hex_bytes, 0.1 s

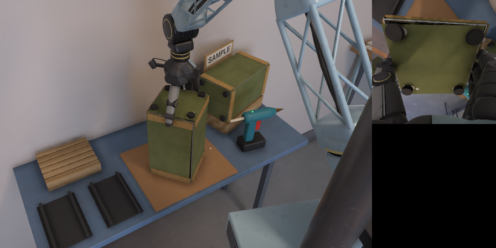R -4 693 906, 0 100 0, 33 0 94, 152, tips 0 -96 174, 30 95 176, 0 95 176, -30 94 176. Base. Camera 986, 2 65 76, 100 -3 0

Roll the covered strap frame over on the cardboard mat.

8008007CD800800800000800800800800800800800800800800800800800800800
